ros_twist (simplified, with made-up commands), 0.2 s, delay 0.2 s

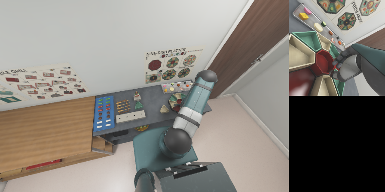R 438 -360 78, 4 -25 -97, 83 -53 17, 18, tips 15 30 124, 21 63 125, 4 63 125. Base. Camera 10 158 985, 55 -11 -83, -20 -98 0

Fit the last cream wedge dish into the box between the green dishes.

twist: {linear: {x: -0.003, y: 0.238, z: -0.001}, angular: {x: 0.78, y: -0.80, z: -0.63}}
gripper: {position: 0.018}
thumb: {thumb_x: 0.000, thumb_y: 0.000, thumb_z: 0.000}
index: {index_x: 0.000, index_y: 0.000, index_z: 0.000}
middle: {middle_x: 0.000, middle_y: 0.000, middle_z: 0.000}
cmd_vel: {linear: {x: 0.000, y: 0.000}, angular: {z: 0.00}}
